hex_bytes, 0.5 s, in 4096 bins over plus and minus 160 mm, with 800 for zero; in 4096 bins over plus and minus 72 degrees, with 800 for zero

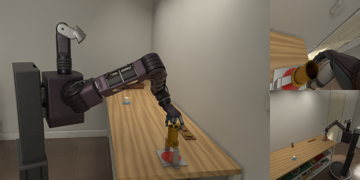R 210 448 1047, 0 100 -1, 79 -1 -62, 56, tips 7 4 104, 21 73 105, 6 73 105, -8 36 48, -18 35 43. Base. Camera 627, 1 25 97, 100 -4 0

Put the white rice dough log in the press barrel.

7FD7FA7598008016B72D48357F48017FA81F8007FD8258008027F18417F77F4834800800800
